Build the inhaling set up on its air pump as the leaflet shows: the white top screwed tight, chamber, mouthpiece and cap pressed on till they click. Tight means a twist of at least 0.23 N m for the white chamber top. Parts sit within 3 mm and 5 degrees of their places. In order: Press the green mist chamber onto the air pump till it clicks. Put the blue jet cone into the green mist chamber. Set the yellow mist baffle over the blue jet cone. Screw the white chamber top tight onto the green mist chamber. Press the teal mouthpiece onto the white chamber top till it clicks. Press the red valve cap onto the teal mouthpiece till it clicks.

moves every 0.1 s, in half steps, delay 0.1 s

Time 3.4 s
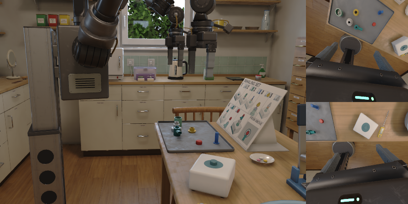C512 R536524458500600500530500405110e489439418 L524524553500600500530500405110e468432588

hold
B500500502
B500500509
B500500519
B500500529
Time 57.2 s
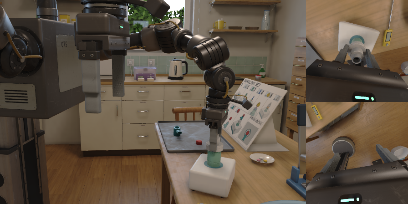C512 R481524352500600500484500401110e421439337 L549579444501600500457500410051e515493493

hold
L500504500
L502502501e498492499
hold
L502504501
hold
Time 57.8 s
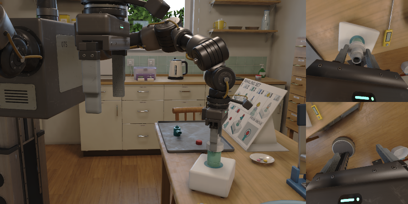C512 R481524352500600500484500401110e421439337 L549579444500600500457500410051e515492493

L500504500
hold
hold
L499502502
hold
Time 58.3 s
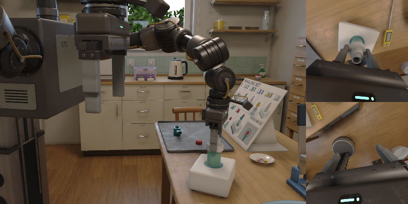C512 R481524352500600500484500401110e421439337 L549579444500600500457500410051e515492492

L497502501
hold
hold
hold
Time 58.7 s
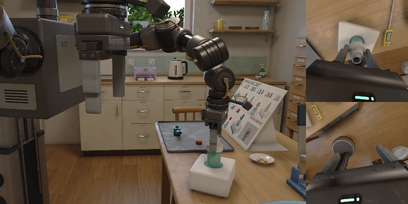C512 R481524352500600500484500401110e421439337 L549580444500600500457500410051e515492493

L500500500
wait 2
L500500500500500500509
hold
L500502500500500500509
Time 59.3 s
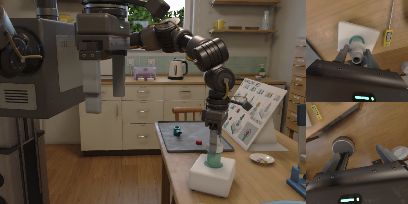C512 R481524352500600500484500401110e421439337 L549580443500600500457500410051e515492493

L499502502500500500509
L499502502500500500509
L500502500500500500509
L500502500500500500509
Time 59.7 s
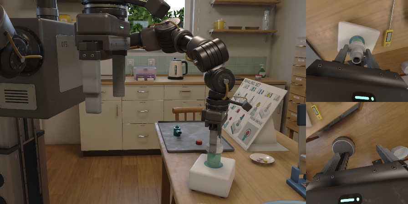C512 R481524352500600500484500401110e421439337 L549580444500600500457500410052e515492493

L500502500500502500500
L500502500500512500509
L500502500500526500500
L500502500500550500500
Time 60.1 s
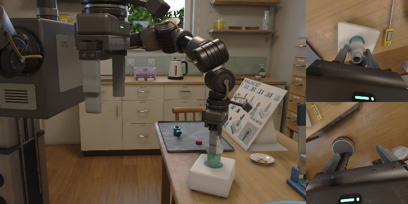C512 R481524352500600500484500401110e421439337 L549581444500600500452500412052e515493492

L500502500500576500500
L498502499500598500500
L498502499500610500500
L498502499500616500500e497492496
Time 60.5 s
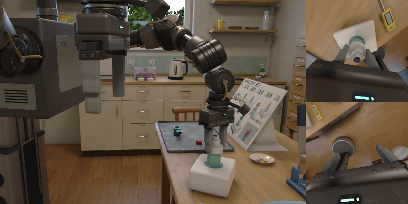C512 R481524352500600500484500401110e421439337 L549581443500600500413500450052e515490492

L497502501500620500500e501504498
L499502502500618500500
L499502502500618500500e500500500
L499502502500620500500e500500500
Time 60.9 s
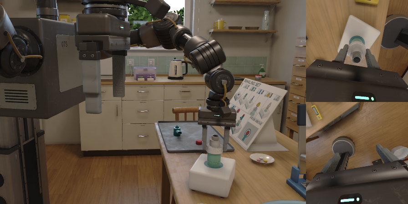C512 R481524352500600500484500401110e421439337 L548581443500600500405500531052e514488492

L499502502500620500500e501500503
L499502502500620500500e500498500
L499502502500618500500e501500503
L499502502500618500500e501500503
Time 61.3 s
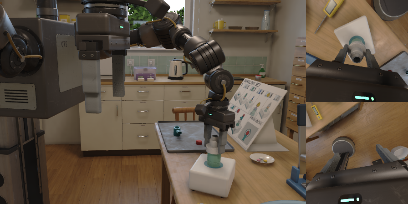C512 R481524352500600500484500401110e421439337 L548581444500600500459500591052e514488492

L501502503500618500500e501500503
L501502503500620500500e501500503
L501502503500620500500e501500503
L501502503500620500500e503506504
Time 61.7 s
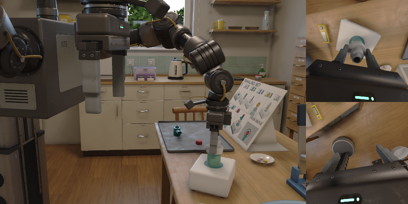C512 R481524352500600500484500401110e421439337 L548581444500600500540500592052e514488492

L502502501500618500500e502506501
L502502501500618500500e500502500
L502502501500620500500e500500500
L502502501500618500500e500500500
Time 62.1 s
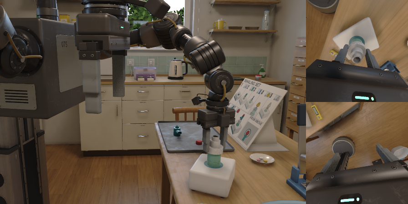C512 R481524352500600500484500401110e421439337 L548581444500600500595500532052e514488492

L502502501500616500500e502504501
L502502501500608500500
L502500501499592502500e501506498
L500500500500568500500
